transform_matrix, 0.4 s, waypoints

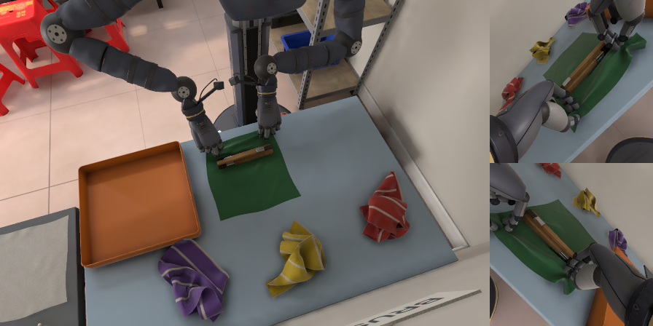R 346 -251 36, 0 0 -100, 96 26 0, 0, tips 15 50 120, 23 53 124, 5 53 124, -10 43 56, -22 42 51. L 323 -77 16, 3 -1 -100, -98 22 -3, 10, tips 15 -30 125, 24 -54 126, 6 -57 125, -10 -41 66, -21 -39 60. Base. Camera 829 -262 847, -44 10 -89, 28 96 -3
right matrix: -0.265 0.964 0.000 0.346 0.964 0.265 0.001 -0.251 0.001 0.000 -1.000 0.036; gripper: 0.000; thumb: 0.015 0.050 0.120; index: 0.023 0.053 0.124; middle: 0.005 0.053 0.124; ring: -0.010 0.043 0.056; little: -0.022 0.042 0.051
left matrix: -0.218 -0.976 0.028 0.323 -0.976 0.218 -0.009 -0.077 0.003 -0.029 -1.000 0.016; gripper: 0.010; thumb: 0.015 -0.030 0.125; index: 0.024 -0.054 0.126; middle: 0.006 -0.057 0.125; ring: -0.010 -0.041 0.066; little: -0.021 -0.039 0.060
base: 0.000 0.000 0.000

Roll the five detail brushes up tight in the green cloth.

right matrix: -0.265 0.964 -0.001 0.346 0.964 0.265 0.002 -0.251 0.002 -0.001 -1.000 0.035; thumb: 0.018 0.064 0.112; index: 0.021 0.042 0.119; middle: 0.005 0.043 0.118; ring: -0.010 0.042 0.057; little: -0.021 0.042 0.050
left matrix: -0.217 -0.976 0.031 0.326 -0.976 0.217 -0.007 -0.077 0.000 -0.032 -1.000 0.013; gripper: 0.000; thumb: 0.015 -0.040 0.124; index: 0.024 -0.047 0.125; middle: 0.006 -0.049 0.125; ring: -0.010 -0.041 0.065; little: -0.022 -0.039 0.059
